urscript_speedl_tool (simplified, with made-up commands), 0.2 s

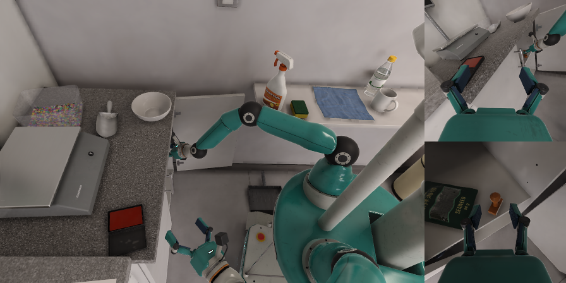R -182 965 763, -72 56 41, 49 0 87, 58. L -46 686 275, -63 7 78, 72 44 54, 96. Camera 1048, 4 76 65, 100 -5 0

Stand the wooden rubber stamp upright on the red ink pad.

right: speedl(in_tool([0.004, -0.001, 0.088, 0.00, 0.00, 0.00]), a=5)
right: rq_move(102)
left: speedl(in_tool([0.000, 0.000, 0.000, 0.00, 0.00, 0.00]), a=5)
left: rq_move(0)
